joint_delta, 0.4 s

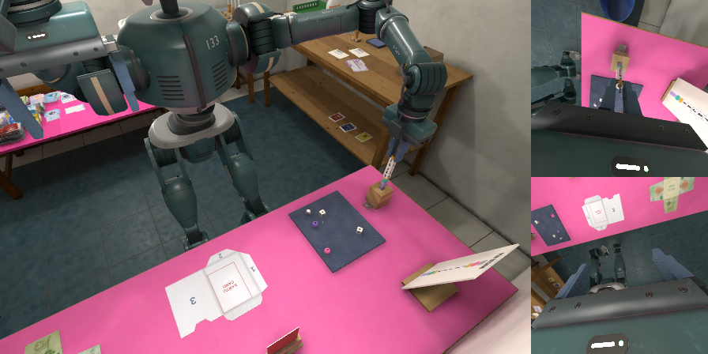R joints 151 34 -122 81 -44 106 -141, 416 -221 487, 0 0 -100, 0 -100 0, 110. L joints 115 61 -120 90 -78 83 -65, 483 385 192, 0 0 -100, 100 1 0, 13. Torso joints 377. Base. Camera 817 -159 702, -61 31 -73, 47 88 -3

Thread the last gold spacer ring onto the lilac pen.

L500500500500500500500512
